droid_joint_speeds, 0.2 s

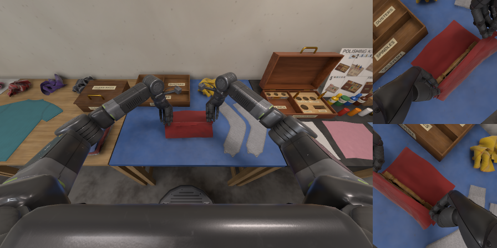R joints 58 25 -58 73 66 -93 34, 479 -126 78, -64 7 -77, 76 17 -62, 0, tips 14 46 123, 22 50 126, 4 52 126, -13 47 122, -28 49 109. L joints 60 25 -64 79 68 -91 40, 457 94 79, -63 -5 -77, -77 18 62, 0, tips 17 -45 125, 21 -59 126, 3 -49 126, -13 -48 122, -27 -50 109. Torso joints 362. Base. Head 0 54. Camera 68 0 624, 58 0 -82, 0 -100 0

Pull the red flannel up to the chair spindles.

[0.01, -0.02, 0.00, -0.04, 0.00, 0.01, -0.03, 1.00, 0.000, 0.000, 0.000, 0.000, 0.000, 0.000, 0.000, 0.000, 0.000, 0.000, 0.000, 0.000, 0.000, 0.000, 0.000, 0.01, -0.02, 0.00, -0.05, 0.02, -0.01, -0.03, 1.00, 0.000, 0.000, 0.000, 0.000, 0.000, 0.000, 0.000, 0.000, 0.000, 0.000, 0.000, 0.000, 0.000, 0.000, 0.000, 0.000, 0.000, 0.000, 0.00, 0.00, 0.00]
